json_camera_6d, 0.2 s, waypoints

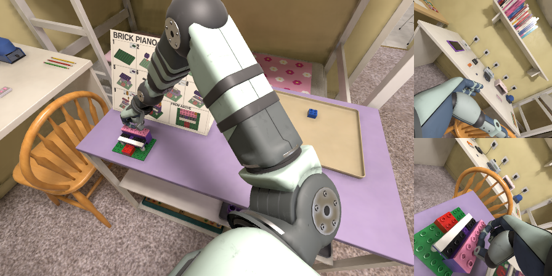R -252 -35 688, -1 59 80, -95 -26 19, 0, tips 14 33 89, 17 42 91, 6 37 57, -9 35 50. L -506 168 287, -16 -84 52, 94 -28 -18, 81, tips 13 10 103, 18 -89 104, 3 -89 105, -11 -90 102. Base. Head -47 53. Camera 589, 0 -60 -80
{"right": {"position": [-0.252, -0.035, 0.688], "rotation": [-0.323, 0.760, -0.564, -0.946, -0.264, 0.186], "gripper": 0.000, "thumb": [0.014, 0.033, 0.089], "index": [0.017, 0.042, 0.091], "middle": [0.006, 0.037, 0.057], "ring": [-0.009, 0.035, 0.050]}, "left": {"position": [-0.506, 0.168, 0.287], "rotation": [-0.295, -0.462, -0.836, 0.943, -0.283, -0.175], "gripper": 0.081, "thumb": [0.013, 0.010, 0.103], "index": [0.018, -0.089, 0.104], "middle": [0.003, -0.089, 0.105], "ring": [-0.011, -0.090, 0.102]}, "base": [0.000, 0.000, 0.000], "head": [-0.827, 0.928]}

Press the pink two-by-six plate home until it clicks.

{"right": {"position": [-0.251, -0.024, 0.700], "rotation": [-0.324, 0.759, -0.565, -0.946, -0.263, 0.189], "gripper": 0.000, "thumb": [0.015, 0.035, 0.089], "index": [0.017, 0.040, 0.090], "middle": [0.006, 0.037, 0.057], "ring": [-0.009, 0.035, 0.050]}, "left": {"position": [-0.505, 0.169, 0.286], "rotation": [-0.294, -0.462, -0.837, 0.943, -0.283, -0.175], "gripper": 0.081, "thumb": [0.013, 0.010, 0.103], "index": [0.018, -0.089, 0.104], "middle": [0.003, -0.089, 0.105], "ring": [-0.011, -0.090, 0.102]}, "base": [0.000, 0.000, 0.000], "head": [-0.825, 0.928]}
